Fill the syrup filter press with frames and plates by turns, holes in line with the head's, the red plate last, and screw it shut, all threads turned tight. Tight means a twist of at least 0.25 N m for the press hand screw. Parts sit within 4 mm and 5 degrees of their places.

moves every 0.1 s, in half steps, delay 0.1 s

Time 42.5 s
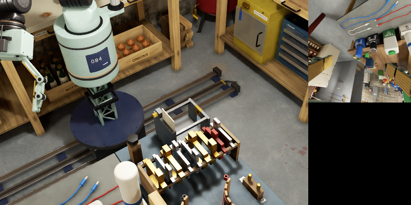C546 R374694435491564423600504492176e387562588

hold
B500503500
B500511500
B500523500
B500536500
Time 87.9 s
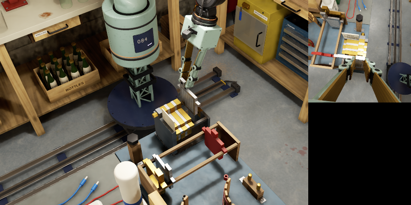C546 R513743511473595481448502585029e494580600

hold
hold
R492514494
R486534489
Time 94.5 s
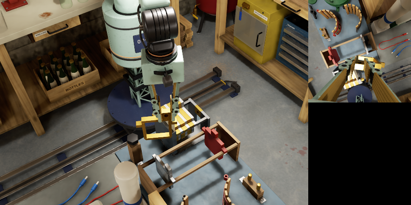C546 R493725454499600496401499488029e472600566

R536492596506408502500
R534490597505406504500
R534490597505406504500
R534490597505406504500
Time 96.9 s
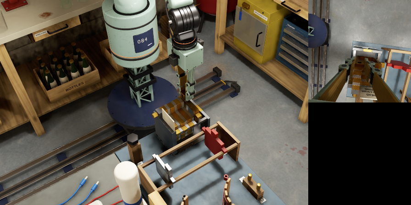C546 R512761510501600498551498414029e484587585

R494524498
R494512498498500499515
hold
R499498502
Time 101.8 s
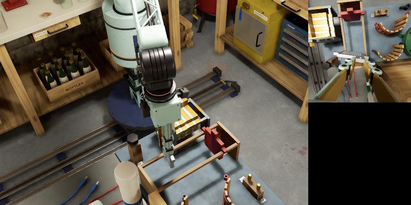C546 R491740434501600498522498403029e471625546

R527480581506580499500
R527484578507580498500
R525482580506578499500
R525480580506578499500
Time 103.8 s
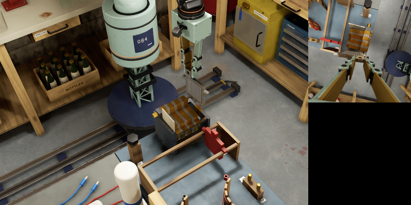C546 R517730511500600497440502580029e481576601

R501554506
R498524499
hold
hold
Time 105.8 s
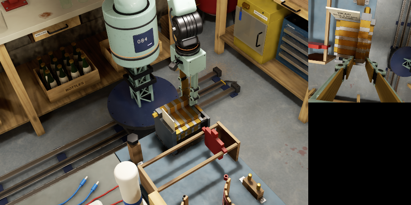C546 R515767512501600499447501585044e487591582

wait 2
R500472500
R503440497
R512406482499502504500
R524400458497502510500
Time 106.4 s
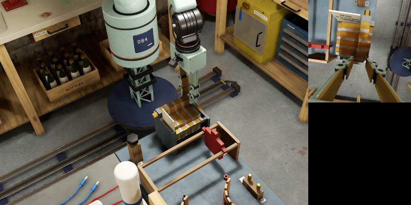C546 R515764512501600499447501585044e486588585

R545422423493500515500
R556454399489500520500
R566488381487500523500
R569502381485500524500
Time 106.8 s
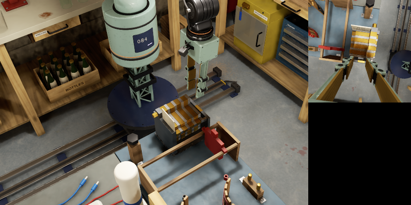C546 R520745501494600495448501585044e491588587

R567516382484500523500
R565538388484500520500
R549574411485500516500
R532602441486498511500
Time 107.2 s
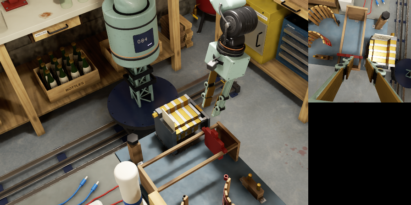C546 R535748475477597489449498586044e506605574

R517602470
R509578489492498501500
R501540498
R500518500
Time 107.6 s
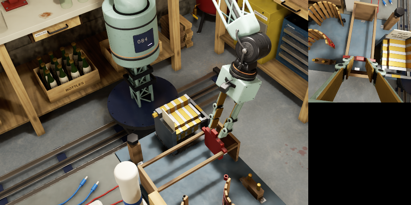C546 R539765467471594484449498586044e515620565

hold
hold
R500502500500500500474
hold
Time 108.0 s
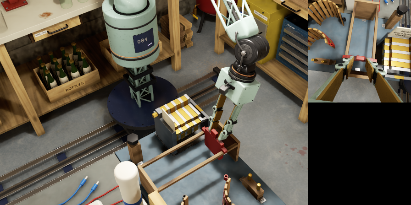C546 R539768467472594483448500586044e515620565

hold
hold
hold
hold
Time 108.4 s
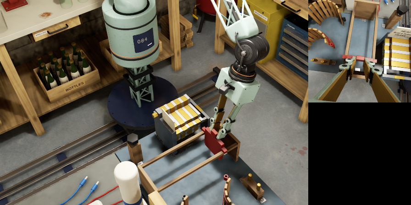C546 R539768467472594483448500586028e515620565

R500494500
R500472500
R500440500
R500400500
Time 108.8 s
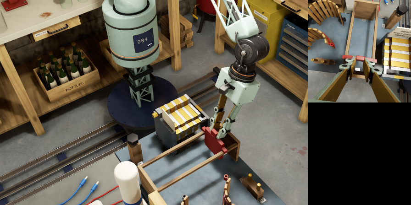C546 R539768467472594483448500586027e515619566

R499376504
R494372526
R487382551
R476412584
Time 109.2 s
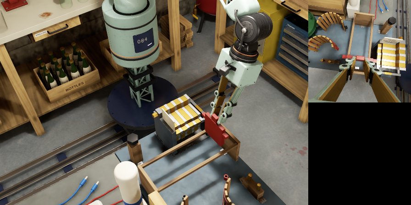C546 R539744469472595483448500586027e510608573

R469440608
R464466623
R465482626
R467514617
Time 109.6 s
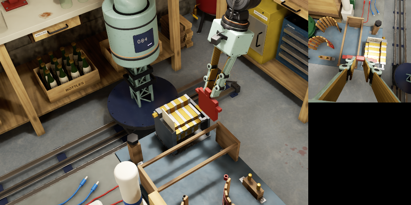C546 R533731488473594480448503585027e504590591

R471546600
R481564565
R492560529
R499538507
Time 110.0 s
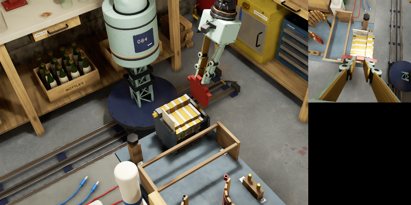C546 R528737509472594480448502585027e501582601

R500514500
hold
hold
R491516495
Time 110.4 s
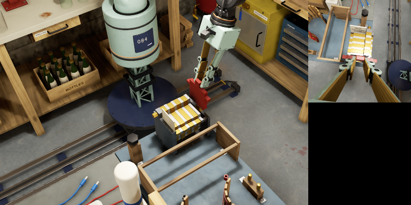C546 R528742509472594483448500586027e503585598

R483534489499500502500
R483562489
R493576497
R497576500
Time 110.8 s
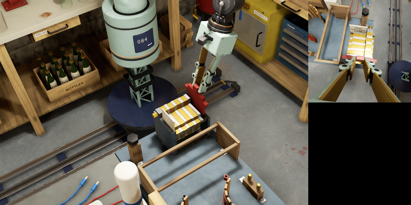C546 R525749508472594483448500586027e504588594

R498566499
R497550500
R496542499
R496526499
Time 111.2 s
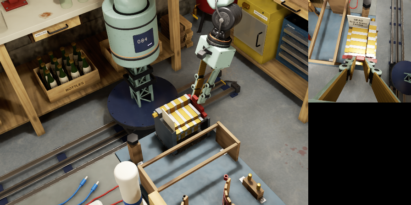C546 R525764507471594482448500586027e508595587

R494514498500500500517
hold
R500500500
hold
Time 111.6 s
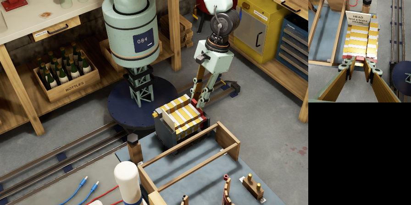C546 R524768507471594482448500586037e508596585

hold
hold
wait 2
R500470500
R495436496500498500500
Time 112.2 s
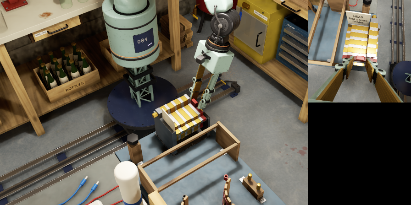C546 R524768507471594482448500586045e509597585

R479402488503490497500
R457400473507480495514
R430426456511470496500
R412458447512462494500
